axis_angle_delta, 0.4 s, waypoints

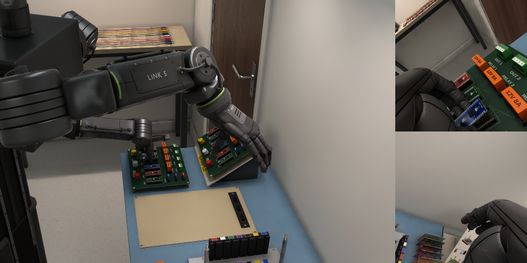R 560 -101 502, 0 0 -100, 100 0 0, 81, tips 13 -10 103, 18 89 104, 3 90 105, -11 90 102, -24 88 86. L 181 452 47, 11 6 -99, 42 -91 -1, 17, tips 12 -23 105, 20 -54 105, 6 -52 106, -9 -35 49, -18 -34 45. Base. Camera 640 -829 1020, -19 82 -54, 97 24 3

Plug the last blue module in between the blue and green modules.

right position: 0.0 0.0 0.0
left position: 0.1 0.0 -0.6; rotation: 0.37 0.47 -0.81 3.1; gripper: 0.3; thumb: 0.0 -0.7 -0.1; index: 0.0 0.2 -0.1; middle: 0.0 0.4 -0.2; ring: 0.0 0.0 0.0; little: 0.0 0.1 0.0
base: 0.0 0.0 0.0
